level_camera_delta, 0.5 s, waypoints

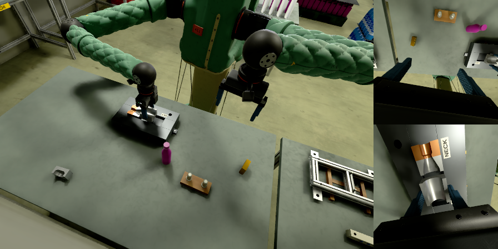R -116 670 584, 0 100 0, 34 0 94, 56. L 199 437 412, 0 100 0, -88 0 48, 110. Base. Camera 763, 7 79 61, 100 -9 0

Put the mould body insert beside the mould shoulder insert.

R496510502500500500490 L500500500500500500500 B500500500
